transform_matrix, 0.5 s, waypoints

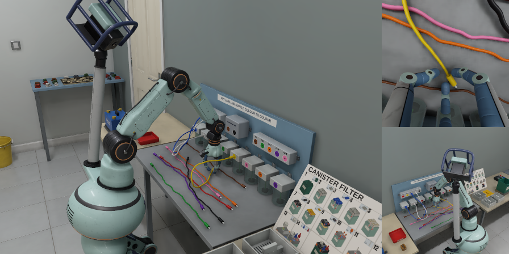R 463 21 21, -1 1 -100, 30 95 0, 28, tips 0 -22 146, 19 11 147, -18 11 146. Base. Camera -397 -1257 871, 46 81 -37, 87 -49 0
matrix: -0.954 0.301 -0.006 0.463 0.301 0.954 0.006 0.021 0.008 0.004 -1.000 0.021; gripper: 0.028; thumb: 0.000 -0.022 0.146; index: 0.019 0.011 0.147; middle: -0.018 0.011 0.146
base: 0.000 0.000 0.000

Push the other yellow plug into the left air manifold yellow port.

matrix: -0.953 0.301 -0.006 0.464 0.301 0.953 0.007 0.021 0.008 0.005 -1.000 0.015; thumb: 0.000 -0.022 0.147
